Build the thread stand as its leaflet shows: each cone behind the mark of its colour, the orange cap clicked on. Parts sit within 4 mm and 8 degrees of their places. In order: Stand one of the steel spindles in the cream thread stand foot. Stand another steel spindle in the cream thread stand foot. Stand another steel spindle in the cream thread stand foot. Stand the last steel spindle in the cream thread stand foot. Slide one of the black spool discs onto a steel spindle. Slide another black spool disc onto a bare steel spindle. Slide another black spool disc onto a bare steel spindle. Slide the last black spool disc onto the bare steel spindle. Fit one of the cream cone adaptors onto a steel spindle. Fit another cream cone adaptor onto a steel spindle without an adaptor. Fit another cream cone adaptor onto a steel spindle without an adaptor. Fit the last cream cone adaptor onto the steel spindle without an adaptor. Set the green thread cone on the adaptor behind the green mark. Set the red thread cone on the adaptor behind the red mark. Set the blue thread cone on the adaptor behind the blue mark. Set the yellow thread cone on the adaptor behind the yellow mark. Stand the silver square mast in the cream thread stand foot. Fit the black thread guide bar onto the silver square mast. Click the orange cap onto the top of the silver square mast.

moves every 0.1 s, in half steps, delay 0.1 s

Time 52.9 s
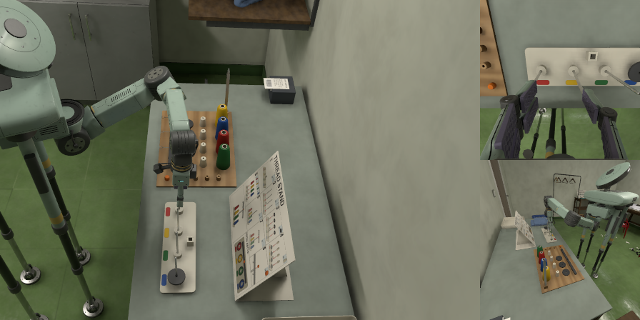C549 R472800479497600499506500400063e445756567

R496510613
R496518613502500500500
R496524611
R496534611
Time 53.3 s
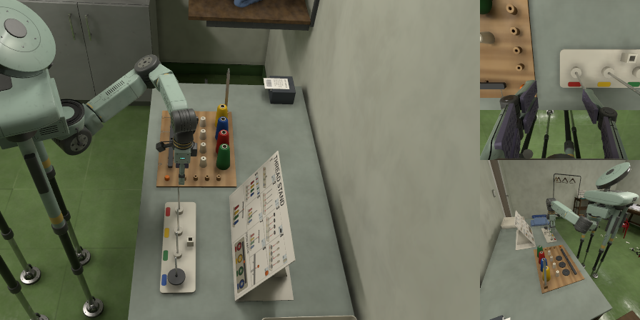C549 R471803503497600500506500400063e433761585

R498542607500500500500e425520569
R498548607e414504564
R495548605502500498500
R495546601
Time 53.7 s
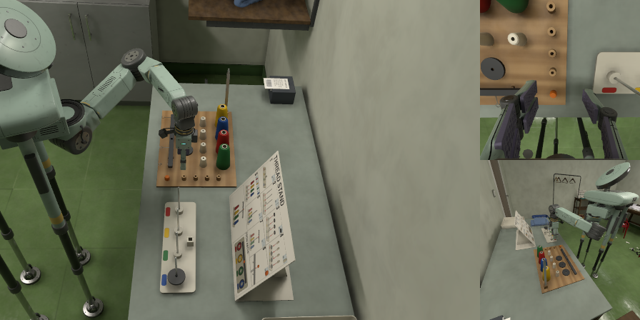C549 R471812526498600499506499400063e416765599

R497548603
R497548603
R497548603502500498500
R498542589
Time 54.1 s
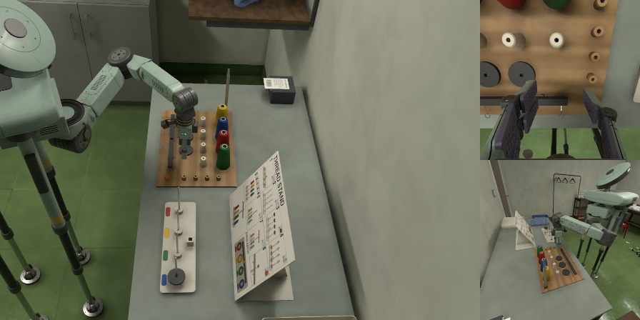C549 R470822547498600499506500400063e402774607

R498536577
R500524552
R500516534
hold
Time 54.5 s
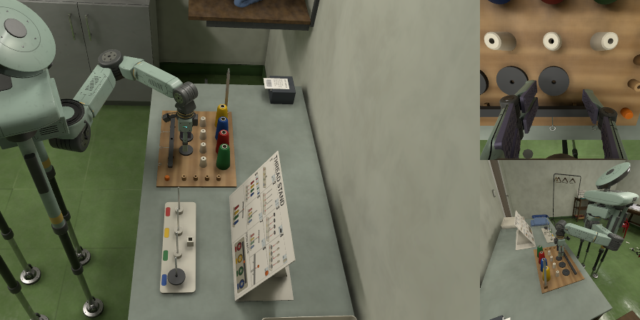C549 R470828561499600500505500400063e394779610

R498502504
R500500500500500498500
R500500500
hold
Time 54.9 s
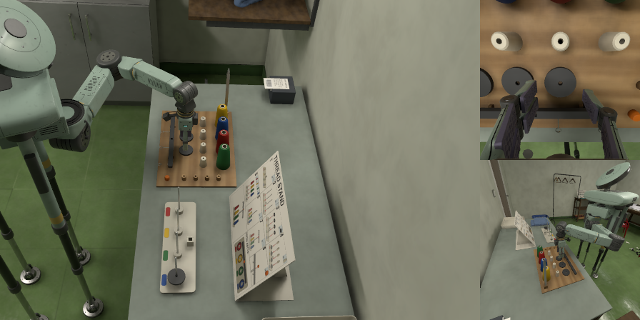C549 R470829563500600500506500400063e393779610

hold
hold
R500518500
R500536500
R502546500
